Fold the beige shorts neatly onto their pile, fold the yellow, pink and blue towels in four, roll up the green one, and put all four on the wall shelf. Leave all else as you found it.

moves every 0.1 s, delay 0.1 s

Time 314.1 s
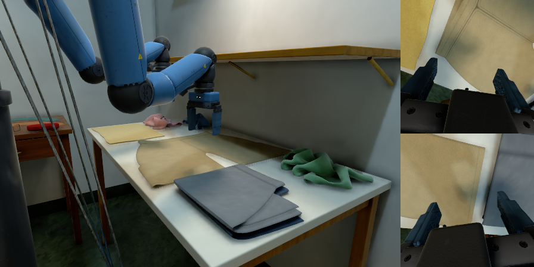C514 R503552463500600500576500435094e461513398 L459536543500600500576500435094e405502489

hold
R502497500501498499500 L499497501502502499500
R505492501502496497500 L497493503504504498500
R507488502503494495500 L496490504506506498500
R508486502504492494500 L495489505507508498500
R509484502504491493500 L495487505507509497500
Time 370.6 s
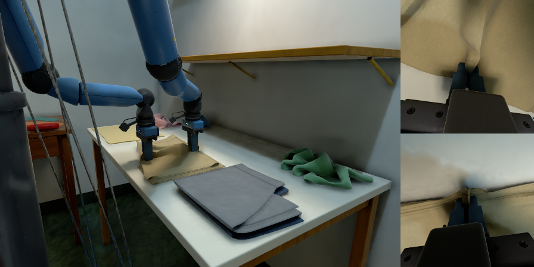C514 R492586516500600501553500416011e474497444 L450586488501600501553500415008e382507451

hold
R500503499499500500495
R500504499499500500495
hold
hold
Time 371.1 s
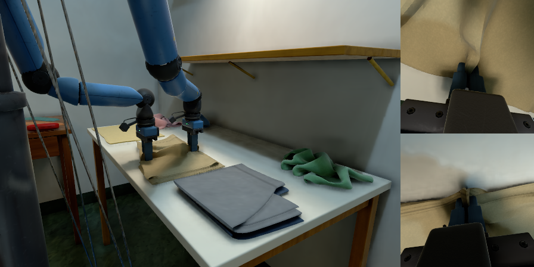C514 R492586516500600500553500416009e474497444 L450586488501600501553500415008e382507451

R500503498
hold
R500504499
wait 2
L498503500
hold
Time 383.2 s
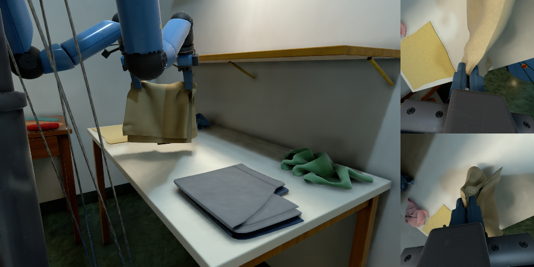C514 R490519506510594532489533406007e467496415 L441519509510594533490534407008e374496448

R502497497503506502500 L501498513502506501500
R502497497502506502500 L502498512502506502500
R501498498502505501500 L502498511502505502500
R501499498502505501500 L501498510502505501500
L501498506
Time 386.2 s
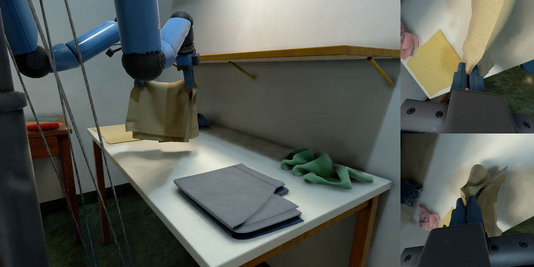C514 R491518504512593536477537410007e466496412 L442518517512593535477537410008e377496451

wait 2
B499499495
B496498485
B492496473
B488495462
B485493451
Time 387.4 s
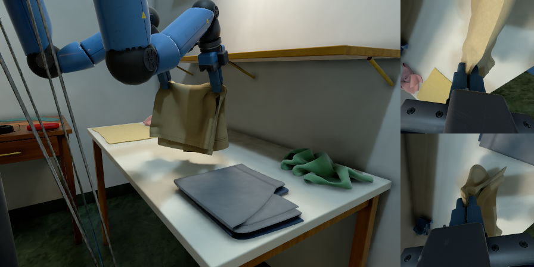C514 R517518461521593531452537421007e466496383 L473518488522593530452537421008e391496445

R499498499 B478490423
B478490425
B479491429
B480491434
B483492441
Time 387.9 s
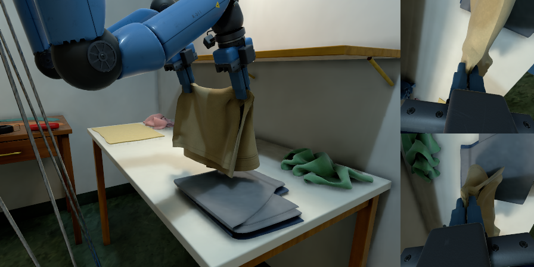C514 R528518418529593524433538436007e458496354 L493518455529593524433537436008e403496434

B486493450
B489495461
B491496471
B495498482
hold
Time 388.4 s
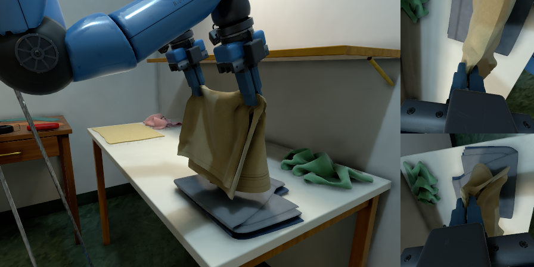C514 R528518389532593519423538449007e449496337 L500518431532593519423537449007e408496426

hold
B500500500
hold
hold
hold
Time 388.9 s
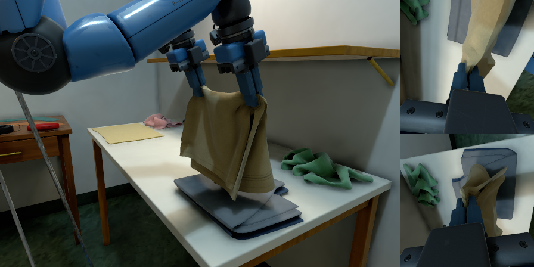C514 R528518387533593518422537450007e448496336 L501518430533593518422537450007e409496426

hold
hold
hold
R504500502 L504500502
R507500504 L508500504
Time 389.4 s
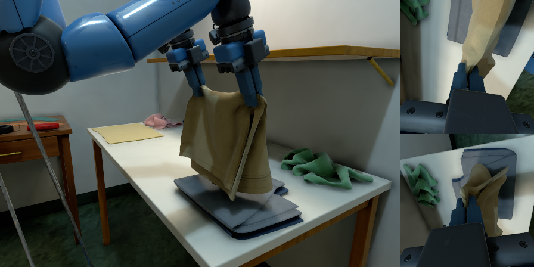C514 R528518387533593518422538450007e448496336 L501518430533593518422537450007e409496426

R510499505 L510499505
R511499505 L510500505501500500500
R512499506 L512500506
R512500506501500500500 L513500507
R514499507 L513499508
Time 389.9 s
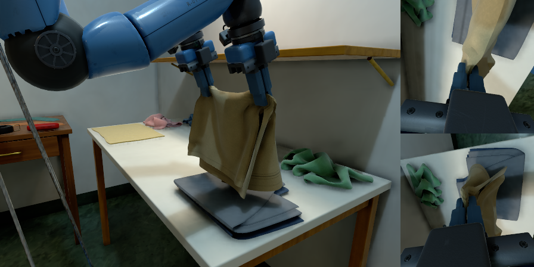C514 R534518390533593518422537450007e453495339 L506518433533593519422538450007e413495426

R514499507 L514499508
R515499508501501499500 L515500508501500499500
R516500508 L516499508
R517499508 L516499508
R517499508 L517499509
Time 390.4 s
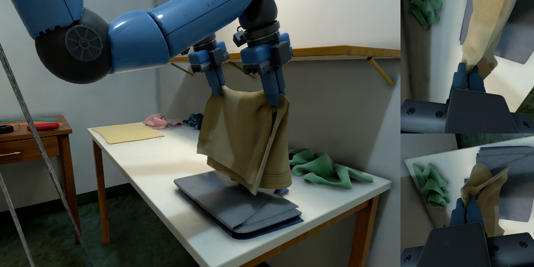C514 R543518394533592519422538450007e459493343 L516518437533592519423538450007e420493427

R517500509 L517500509
R517500509501500499500 L517500509501500500500
R516499509 L517500509
R516499509 L517499508501500499500
R516499509 L516499508
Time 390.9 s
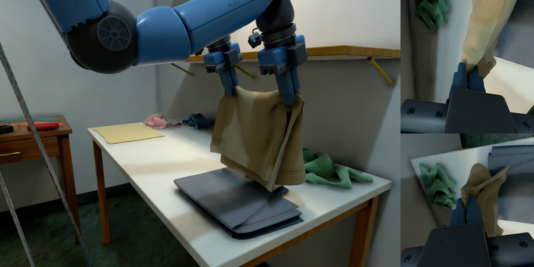C514 R552519399534592520422539451007e467490347 L524519442533592520422539450007e429489428

R515499508 L515499508
R515499508501500500500 L515499508
R515499507 L515499508
R514499507 L514500507501501500500
R513499507 L513499507
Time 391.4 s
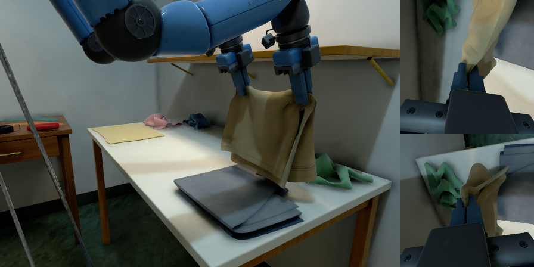C514 R561519403533592521422539451007e475486351 L533519446534592520423539450007e436486430

R511499506501500499500 L512499506501500499500
R510499505 L511499506
R510499504 L509499505
R508499504 L508499504
R504499502 L504500502
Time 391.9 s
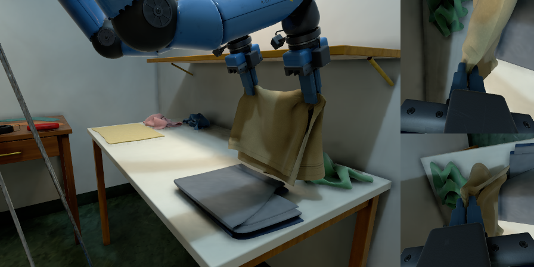C514 R568519407534592521423540451007e480482354 L541519450534591521423540451007e442482431

hold
L499498500
hold
hold
R500499500
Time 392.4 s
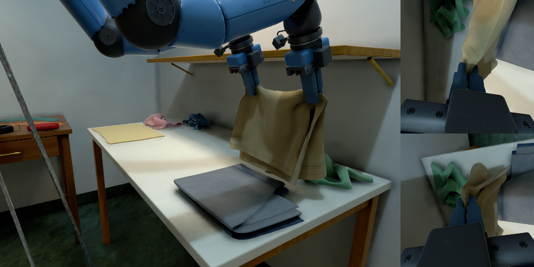C514 R568519407534592521423540451007e481481355 L541519450534591521423541451007e443481431

hold
hold
hold
hold
hold
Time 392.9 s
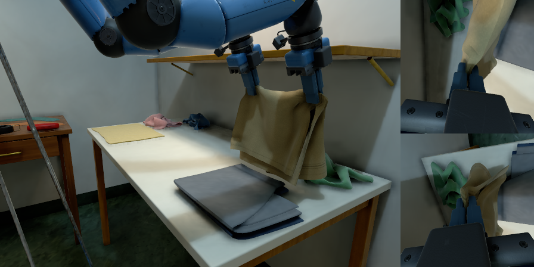C514 R569519407534592521423540451007e481481355 L541519450534591521423540451007e443482431

hold
hold
hold
hold
hold
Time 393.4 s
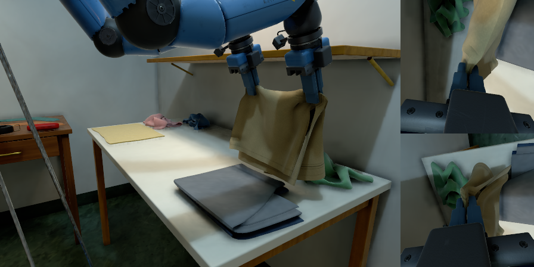C514 R568519407534592521423540451007e481481355 L541519450534591521423541451007e443482431

R498501499 L498502499
R497503498501501499500 L497504497
R496505497 L496505496501500499500
R495505496 L495504496
R495505496501500499500 L494506497
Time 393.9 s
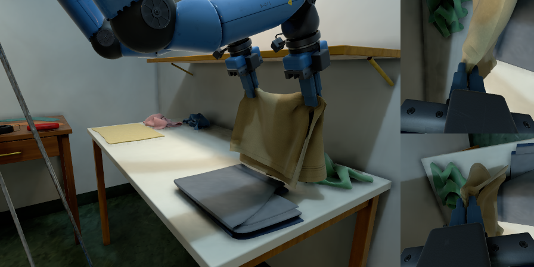C514 R567521406535591522423541452007e479482354 L540521449535591522423541451007e442482431

R494505496 L494506497501500499500
R494506496501500499500 L493506496
R493507495501500499500 L492507495501500499500
R491508494501501498500 L491508494501500499500
R490508494501501498500 L490508494502500498500
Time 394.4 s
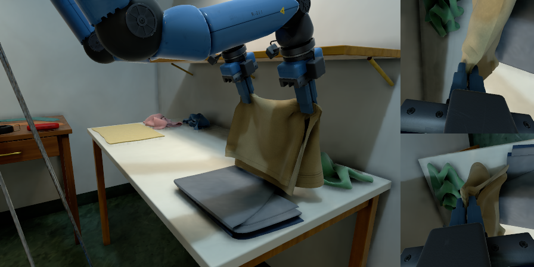C514 R564525404537590523424543452007e475485351 L537525447536590523424543452007e437485429

R489508493501500498500 L489509493502500498500
R489509493502500498500 L488509493501500498500
R489510493502500497500 L489509493501500498500
R488510493502500497500 L488510492502500498500
R487510492502500497500 L488510492502500497500
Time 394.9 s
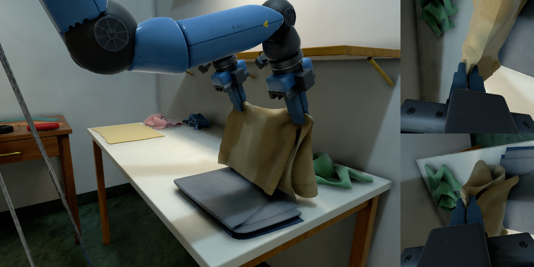C514 R558530400541588525426548453007e467490346 L531530443540588525426547453007e429489428

R487510491502500497500 L487511493502500497500
R487510492502500497500 L487511492502500497500
R487511492502500497500 L487511491502500497500
R486512491502500497500 L486512491502500497500
R486512491502501497500 L486512491502500497500
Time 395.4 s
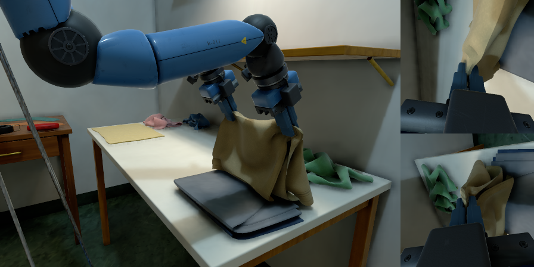C514 R551536396545585528429553455007e457494340 L524536439545585529428553455007e419493426

R486512491502501497500 L486513492502500497500
R486513492502500497500 L486513491502500497500
R487513492502500497500 L486513491502500497500
R487514491502500497500 L487513492502500497500
R486514491502500497500 L487514492502500497500
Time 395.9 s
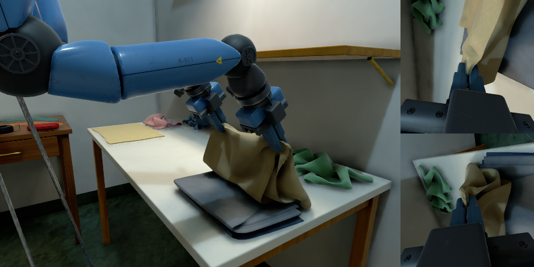C514 R544544391550581531431559457007e446496334 L516544434549581532432559456007e409496425

R486515491502500497500 L486515491502500497500
R486515492502500497500 L486515491502500497500
R487515492502500497500 L487515492502500497500
R487515492502500497500 L488515492502501497500
R487515492502500497500 L487516492502501497500
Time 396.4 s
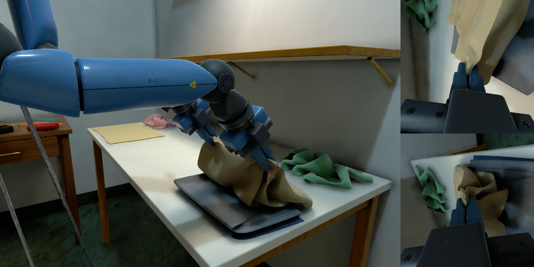C514 R537551387554577534434563459007e436497329 L510551430553577534435563458007e400497425

R488515492502500497500 L488515492502500497500
R489515492502500497500 L488515493502500497500
R489514493502500497500 L489514493501500497500
R490513494502500497500 L489514493501500498500
R491513494502500498500 L491513494501500498500
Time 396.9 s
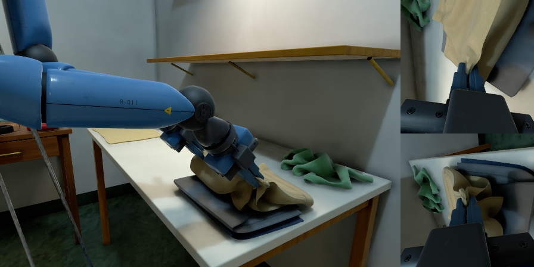C514 R530560383558573537438569461007e429497324 L502560426558573537439569461007e395497426

R491513494501500498500 L492512495501500498500
R491512494501500498500 L492512495
R492512495 L491512495501500499500
R493511495501500499500 L492511495501500499500
R493510495501500498500 L493510495501500499500
